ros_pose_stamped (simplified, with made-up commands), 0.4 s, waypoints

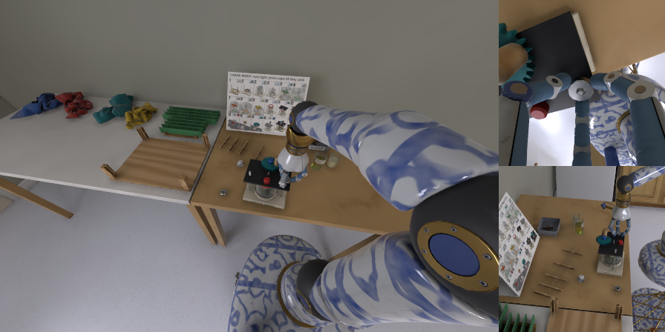R 363 66 145, 0 0 -100, -84 -54 0, 26, tips 0 -23 147, 18 9 146, -17 11 146. Base. Camera 16 160 624, 63 7 -77, 11 -99 0
pose: {position: {x: 0.3631, y: 0.0664, z: 0.1446}, orientation: {x: -0.878, y: 0.478, z: 0.001, w: 0.001}}
gripper: {position: 0.0259}
thumb: {thumb_x: 0.0000, thumb_y: -0.0226, thumb_z: 0.1465}
index: {index_x: 0.0180, index_y: 0.0092, index_z: 0.1458}
middle: {middle_x: -0.0171, middle_y: 0.0106, middle_z: 0.1464}
base: {forward: 0.0000, left: 0.0000, turn_left: 0.000}

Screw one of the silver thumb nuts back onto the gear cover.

pose: {position: {x: 0.3624, y: 0.0663, z: 0.1445}, orientation: {x: -0.971, y: 0.238, z: 0.001, w: 0.001}}
gripper: {position: 0.0340}
thumb: {thumb_x: 0.0000, thumb_y: -0.0269, thumb_z: 0.1464}
index: {index_x: 0.0216, index_y: 0.0118, index_z: 0.1457}
middle: {middle_x: -0.0201, middle_y: 0.0122, middle_z: 0.1463}
base: {forward: 0.0003, left: -0.0004, turn_left: 0.000}
